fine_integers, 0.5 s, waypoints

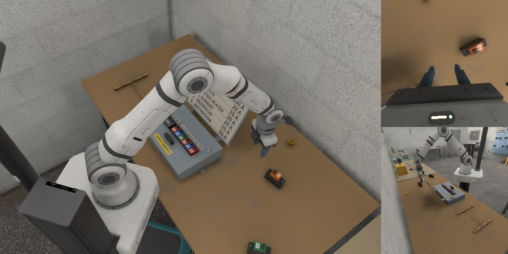R 382 -452 970, -1 1 -100, -81 -58 0, 50. Base. Camera -367 -421 2019, 58 19 -79, 29 -96 -2
38208,-45169,97002,-27890,14279,162,5019,0,0,0

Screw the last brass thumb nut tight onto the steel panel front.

48563,-55278,93818,-31323,2295,53,5019,-2,0,0
